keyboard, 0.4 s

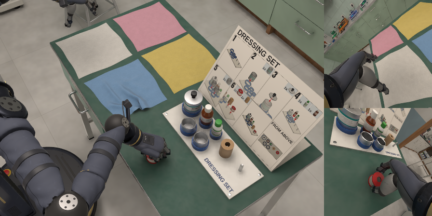R -31 1051 553, 0 100 0, 100 0 -3, 37, tips 15 18 124, 24 69 126, 7 71 126, -9 40 60, -21 40 55. L -326 917 1093, 0 100 0, -79 0 -61, 96, tips 15 12 123, 21 -106 124, 4 -106 125, -13 -107 122, -28 -104 102. Base. Camera 1895, 0 82 58, 100 0 0

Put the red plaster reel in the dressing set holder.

R> r18 x15 ring 0 0 -1 little 0 1 -1
